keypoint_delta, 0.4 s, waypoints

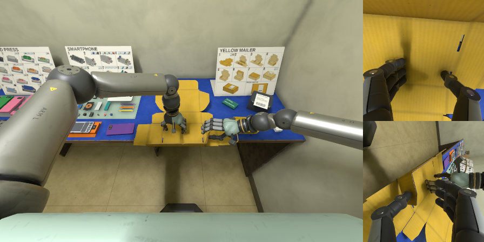R 130 554 358, -82 56 14, -53 -83 17, 51, tips 0 -35 145, 23 33 146, 0 33 147, -23 33 147. L -40 622 431, 2 100 6, -100 2 0, 73, tips 0 46 145, 23 -45 146, 0 -45 147, -23 -45 147. Base. Head 0 52. Camera 643, 0 79 61, 100 0 0

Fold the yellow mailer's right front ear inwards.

R441499510524515447513538458t500501500i500500500m500500500r500500500 L499510498496499502505499501t500501501i500495502m500500500r500500500 B500500500
